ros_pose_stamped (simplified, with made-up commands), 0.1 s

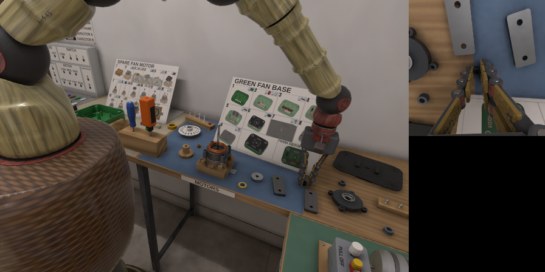R 396 -635 25, 0 1 -100, 11 99 1, 13. Base. Camera -242 -489 484, 83 28 -48, 33 -94 3
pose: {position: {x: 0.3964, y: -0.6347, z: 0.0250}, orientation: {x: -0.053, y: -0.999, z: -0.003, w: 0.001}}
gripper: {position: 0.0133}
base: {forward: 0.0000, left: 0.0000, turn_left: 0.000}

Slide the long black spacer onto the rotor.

pose: {position: {x: 0.3965, y: -0.6332, z: 0.0485}, orientation: {x: -0.053, y: -0.999, z: -0.003, w: 0.001}}
gripper: {position: 0.0079}
